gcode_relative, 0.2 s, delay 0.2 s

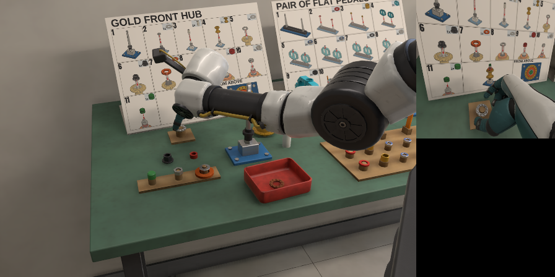R 638 -433 43, 44 11 -89, 24 -97 0, 27, tips 15 17 124, 15 76 126, 6 43 74, -10 40 66, -22 39 60. Base. Camera 164 245 458, 44 -75 -50, -87 -49 -4

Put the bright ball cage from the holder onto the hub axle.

G91 G1 X0.3 Y-0.4 Z-9.4 A0.1 B-0.4 C0.0 S27.4
